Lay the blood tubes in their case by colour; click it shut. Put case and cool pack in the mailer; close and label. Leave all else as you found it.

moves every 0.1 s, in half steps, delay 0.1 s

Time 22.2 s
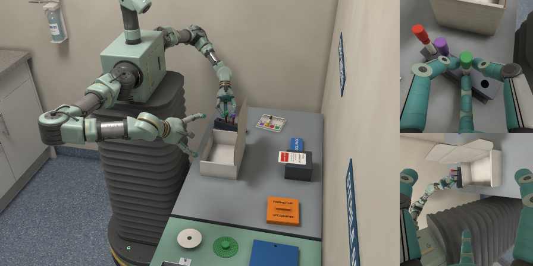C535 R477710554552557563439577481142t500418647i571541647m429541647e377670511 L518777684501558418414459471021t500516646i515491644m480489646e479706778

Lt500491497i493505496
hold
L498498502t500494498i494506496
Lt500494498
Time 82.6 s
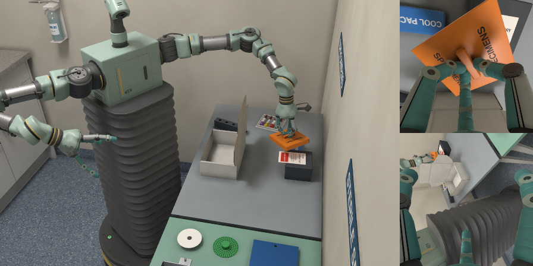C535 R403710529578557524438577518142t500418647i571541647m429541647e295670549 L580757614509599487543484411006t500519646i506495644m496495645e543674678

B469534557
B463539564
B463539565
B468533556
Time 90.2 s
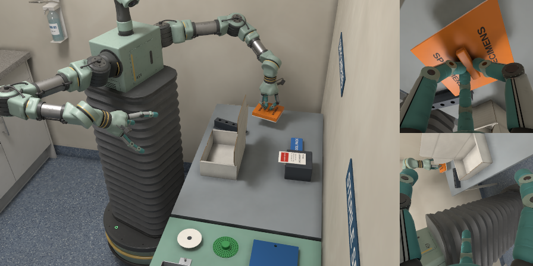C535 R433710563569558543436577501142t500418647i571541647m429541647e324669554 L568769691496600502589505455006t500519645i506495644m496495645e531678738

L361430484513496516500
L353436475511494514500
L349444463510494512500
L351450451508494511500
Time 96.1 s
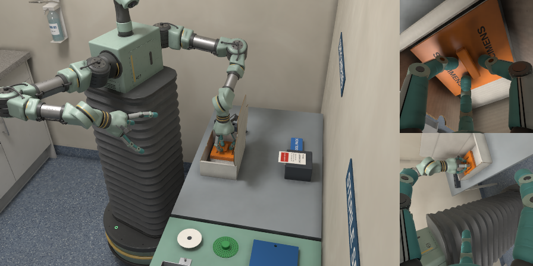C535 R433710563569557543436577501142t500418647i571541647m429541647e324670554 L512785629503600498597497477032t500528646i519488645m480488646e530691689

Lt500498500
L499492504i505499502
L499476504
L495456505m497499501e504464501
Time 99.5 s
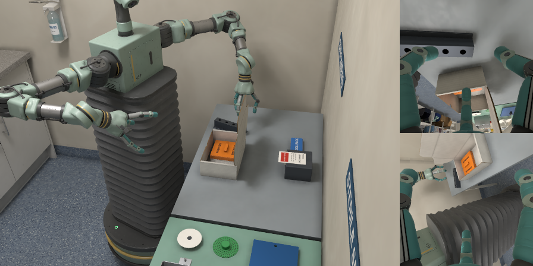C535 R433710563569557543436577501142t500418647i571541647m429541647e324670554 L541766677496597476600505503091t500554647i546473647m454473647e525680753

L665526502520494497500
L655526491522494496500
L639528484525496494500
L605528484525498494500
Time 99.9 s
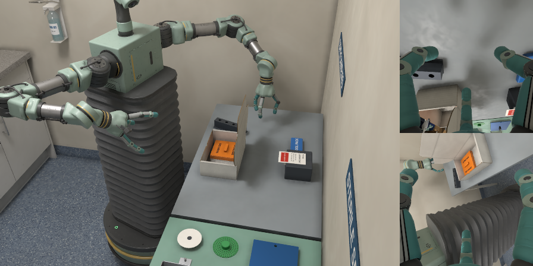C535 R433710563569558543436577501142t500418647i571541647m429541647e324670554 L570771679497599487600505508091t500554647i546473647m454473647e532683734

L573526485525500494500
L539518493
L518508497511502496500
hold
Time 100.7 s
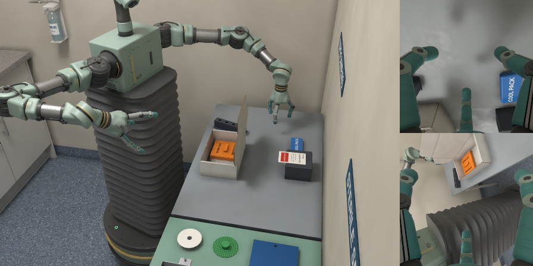C535 R433710563569557543436577501142t500418647i571541647m429541647e324670554 L582776677500600500600500508091t500554647i546473647m454473647e534687719

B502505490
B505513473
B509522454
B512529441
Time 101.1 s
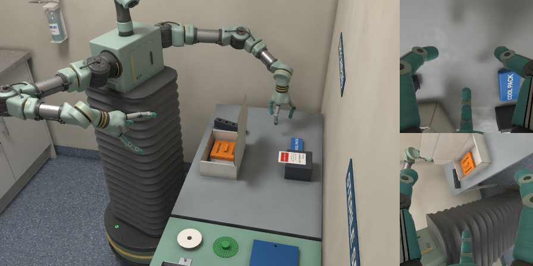C535 R431710563571557541436577503142t500418647i571541647m429541647e322670558 L583775673500600500600500505091t500554647i546473647m454473647e537687717

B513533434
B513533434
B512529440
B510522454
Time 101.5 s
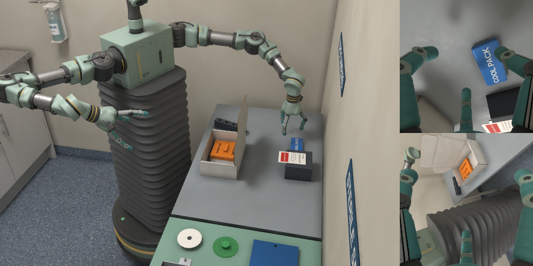C535 R424710568577558528437577514142t500418647i571541647m429541647e314670581 L592776649499600500599501487091t500554647i546473647m454473647e553687700

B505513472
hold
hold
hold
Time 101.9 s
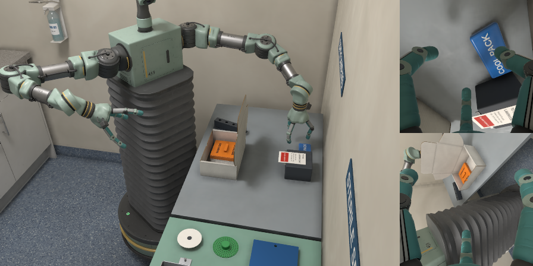C535 R420710571579558521439577520142t500418647i571541647m429541647e311670595 L595776636499600500598501478091t500554647i546473647m454473647e561687690

hold
hold
hold
L501482508496500501500
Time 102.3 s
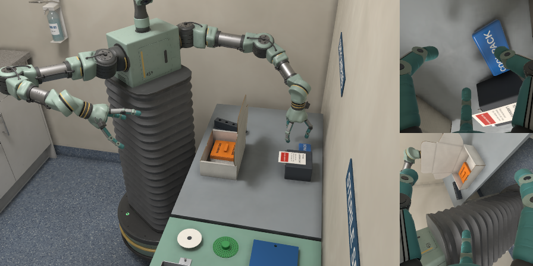C535 R418710570579557521439577519142t500418647i571541647m429541647e311670594 L594775636500600500598500478091t500554647i546473647m454473647e560687690

L497460517492498501500
L494434546488496500500
L491424575484494501500
L491432599484494503500
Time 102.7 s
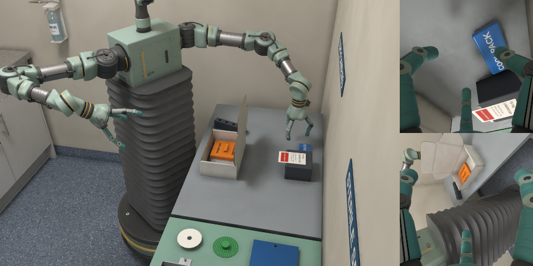C535 R419710570579557521439577519142t500418647i571541647m429541647e312670594 L594771638499600497598500479091t500554647i546473647m454473647e562684695

L492448607486496502500
L494466592490496504500
L494478570
L495488543496498501500
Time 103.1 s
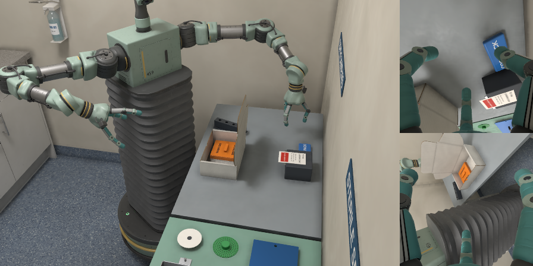C535 R419710571579557521439577519142t500418647i571541647m429541647e312670594 L593762652499599490598499482091t500554647i546473647m454473647e563678717

hold
hold
hold
hold
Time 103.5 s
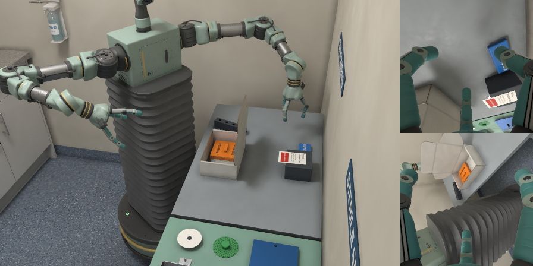C535 R419710570579557521439577519142t500418647i571541647m429541647e312670594 L593761657499599488598499482091t500554647i546473647m454473647e563677723

B501499499
B506493490
B515482474
B526470456
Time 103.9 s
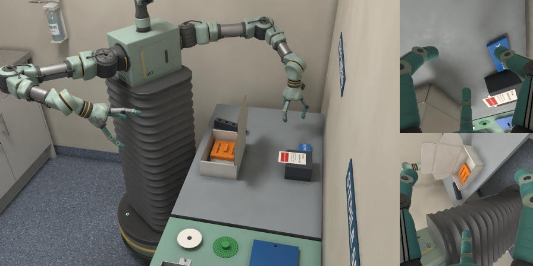C535 R417710570579558520439577520142t500418647i571541647m429541647e311670594 L592761654498599487598499481091t500554647i546473647m454473647e563677721

L493496485 B534461444
B538456438
B536456439
B531463447
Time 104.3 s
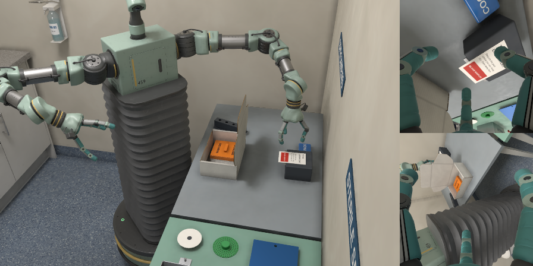C535 R395711549581558507443577530142t500418647i571541647m429541647e296670592 L581762605497599489594499466091t500554647i546473647m454473647e563677682

B522474462
B511487480
hold
hold
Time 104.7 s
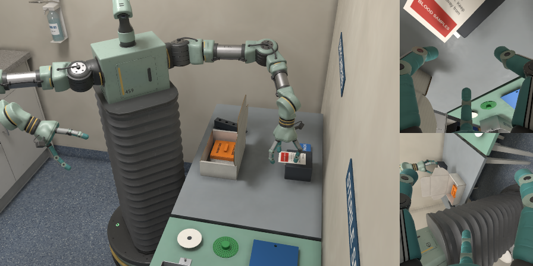C535 R379711541582557500447577535142t500418647i571541647m429541647e282670594 L570761579496599489590499457091t500554647i546473647m454473647e559677652

hold
R499502492
hold
hold
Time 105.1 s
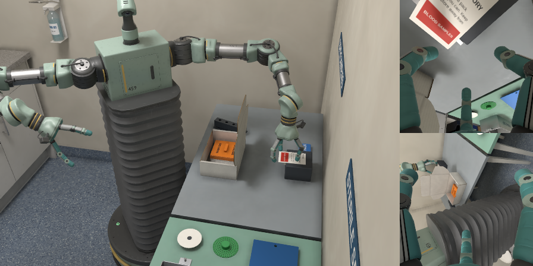C535 R381710543582558500446577535142t500418647i571541647m429541647e283670593 L571762581496599489590499457091t500554647i546473647m454473647e559678652

hold
hold
hold
hold
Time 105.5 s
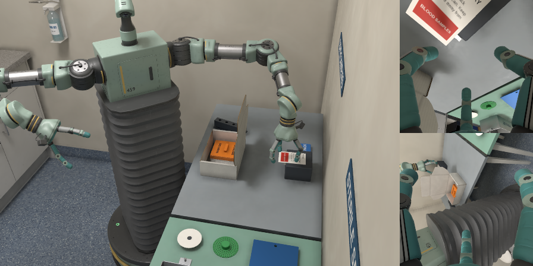C535 R380710542582557500446577535142t500418647i571541647m429541647e283670593 L571761580496599489590499457091t500554647i546473647m454473647e559677652

hold
hold
hold
L503494518
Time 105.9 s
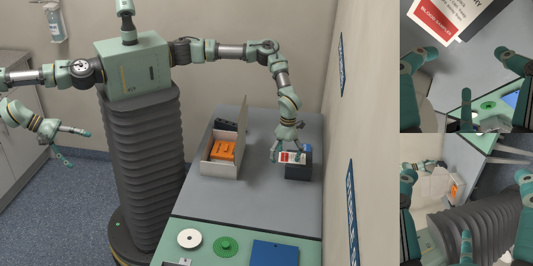C535 R380710542582558500446577535142t500418647i571541647m429541647e283670593 L571761580496599489590499457091t500554647i546473647m454473647e559677652

L509492537498498500500
L520492570496496503500
L529492594494494503500
L541496621492494503500
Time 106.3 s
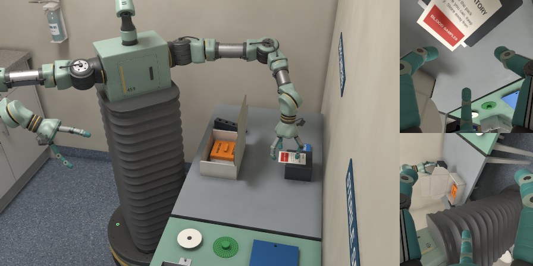C535 R380710542582557500446577535142t500418647i571541647m429541647e283670593 L572761586495599488591499458091t500554647i546473647m454473647e560677656

L552500635494492503500
L564508643494490503500
L573516640499488504500
L584530632500486502500
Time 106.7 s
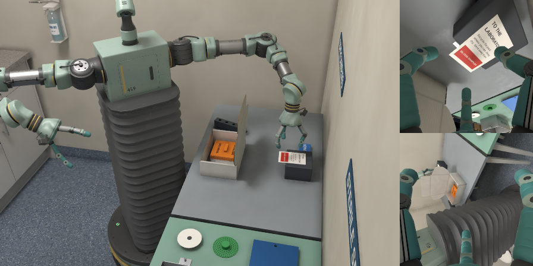C535 R380710543582557500446577535142t500418647i571541647m429541647e283670593 L580761606494599484593499462091t500554647i546473647m454473647e559679675

L593544614506484501500
L596558585512480498500
L592568553519478495500
L569560522525480492500
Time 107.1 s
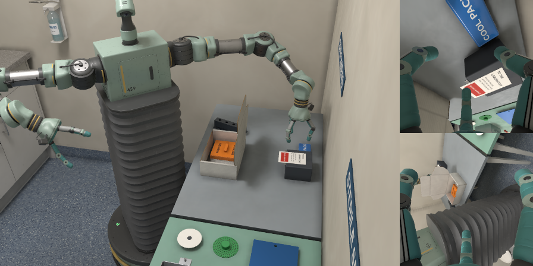C535 R380710543582557500446577535142t500418647i571541647m429541647e283670593 L594768623495599487596501471091t500554647i546473647m454473647e558681683

L543544505525484490500e510508417
L520524499519490491500e506504442
L508508499
hold
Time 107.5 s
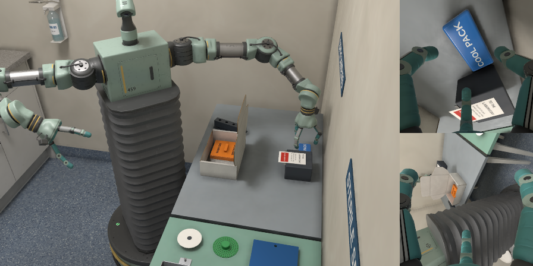C535 R381710542582558500446577535142t500418647i571541647m429541647e283670593 L602776624499600499598500479091t500554647i546473647m454473647e560683672

hold
hold
hold
hold
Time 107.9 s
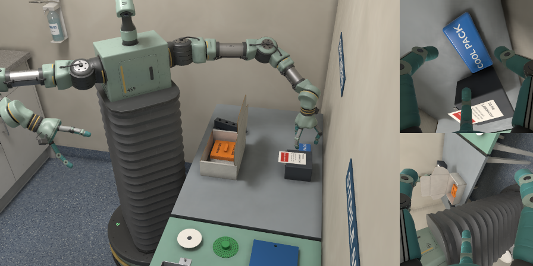C535 R380710543582557500446577535142t500418647i571541647m429541647e283670593 L602776624500600500598499479091t500554647i546473647m454473647e560683671

hold
L496496501
hold
L496496501
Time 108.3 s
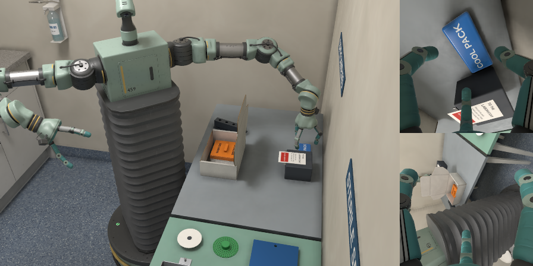C535 R380710542582558500446577535142t500418647i571541647m429541647e283670593 L602776624500600500598499479091t500554647i546473647m454473647e560683671

hold
hold
L498516502
L499534504
L499556504
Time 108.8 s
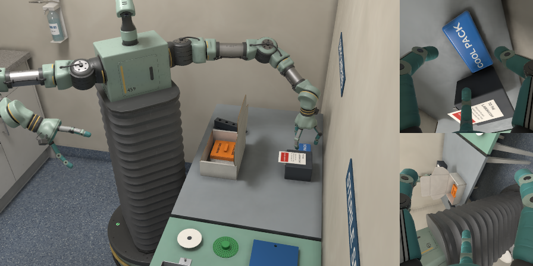C535 R380710542582558500446577535142t500418647i571541647m429541647e283670593 L602777624500600500598499479091t500554647i546473647m454473647e560683671

L499564504
L501560504
L499548506
L499536504500500500500
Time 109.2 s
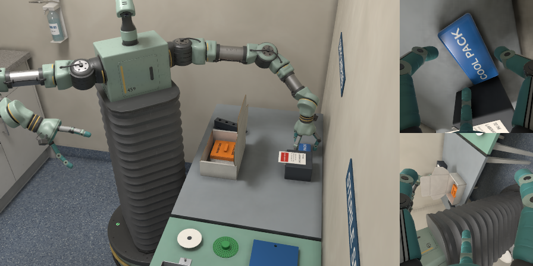C535 R380710542582558500446577535142t500418647i571541647m429541647e283670593 L602787625500600500598500479091t500554647i546473647m454473647e559689666

L499528504
L498518502
hold
hold
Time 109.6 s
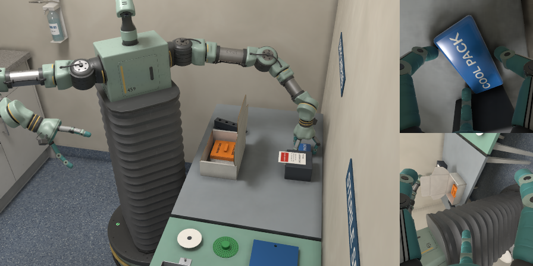C535 R380710542582558500446577535142t500418647i571541647m429541647e283670593 L602791625500600500598500479091t500554647i546473647m454473647e559691665

hold
L498498502
hold
Lt500496500i497502500m504502500
Lt500488500i490506500m511506500
Li490506500
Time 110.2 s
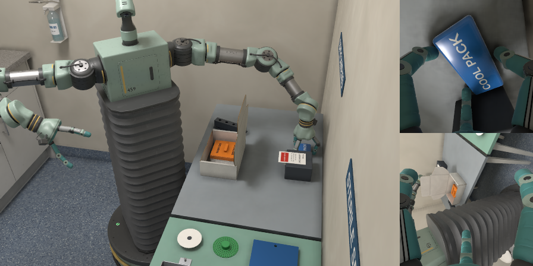C535 R380710542582558500446577535142t500418647i571541647m429541647e283670593 L602791625500600500598500479087t500552647i545474647m455474647e559692664

Lt500498500i497502500m503502500
Lt500496499i494504499m505504499
Lt500490498i489508497m511508497
Lt500487498i486509497m514509497
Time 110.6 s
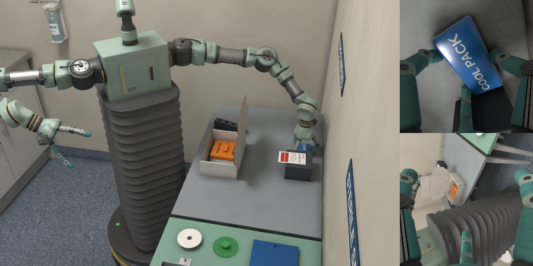C535 R380710542582558500446577535142t500418647i571541647m429541647e283670593 L602791625500600500598500479071t500546647i536478646m464478646e559692664

Lt500483497i486511496m515511496
Lt500481496i489511497m512511497
Lt500483497i493511498m507511498
Lt500485498i496510499m503511499
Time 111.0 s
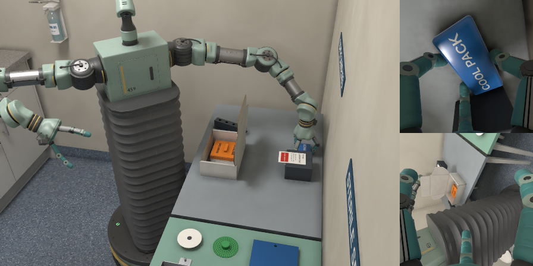C535 R380710542582558500446577535142t500418647i571541647m429541647e283670593 L602791625500600500598500479063t500546647i531479645m470479645e559692664

Lt500486498i499509499m501510499
Lt500488498i501509499m499510499
L498494500t500489498i503507499m498508499
L498480500i502507500
L498464500t500487498i502508499
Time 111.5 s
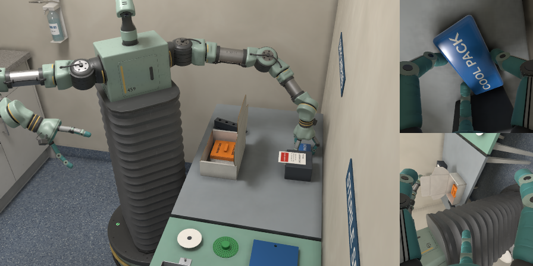C535 R380710542582558500446577535142t500418647i571541647m429541647e283670593 L602791625500600500598500479065t500547647i532480646m469480646e559692664

L498454502t500485498i500510499m501510499
L498452502i499511499m501511499
L498464502i500510499
Li492506498m508506498
